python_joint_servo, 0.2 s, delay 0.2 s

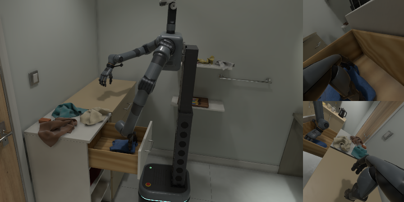R joints 40 54 -57 107 69 -48 -12, 546 -85 1090, 0 0 -100, 42 91 0, 58, tips 17 10 123, 27 84 124, 6 84 124, -16 84 121. L joints 21 52 -91 53 -34 46 38, 261 319 779, -13 3 -99, 20 98 1, 90, tips 17 7 123, 28 -99 125, 6 -100 124, -17 -100 121. Torso joints 917. Base. Camera 37 1776 1735, 6 -92 -38, -99 -9 5
right.servo_j([0.706, 0.936, -1.001, 1.866, 1.212, -0.831, -0.203])
right.gripper.move(0.058)
right.move_thumb(0.017, 0.010, 0.123)
right.move_index(0.027, 0.084, 0.124)
right.move_middle(0.006, 0.084, 0.124)
right.move_ring(-0.016, 0.084, 0.121)
left.servo_j([0.359, 0.913, -1.587, 0.917, -0.594, 0.809, 0.661])
left.gripper.move(0.090)
left.move_thumb(0.017, 0.007, 0.123)
left.move_index(0.028, -0.099, 0.125)
left.move_middle(0.006, -0.100, 0.124)
left.move_ring(-0.017, -0.100, 0.121)
torso.move(0.917)
base.move(0.000, 0.000, 0.000)

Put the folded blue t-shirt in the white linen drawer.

right.move_middle(0.006, 0.083, 0.124)
left.servo_j([0.369, 0.966, -1.589, 0.996, -0.613, 0.792, 0.692])
left.move_ring(-0.018, -0.100, 0.121)
